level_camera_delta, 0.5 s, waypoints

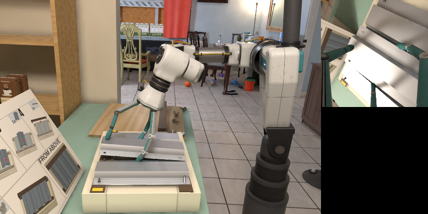R -84 386 760, -41 91 -3, 91 41 4, 130, tips 0 -69 201, 64 33 200, -66 34 200. Base. Camera 483, 1 32 95, 100 -4 0

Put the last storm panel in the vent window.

R500500500500500500532t500486499i515514498m490512498
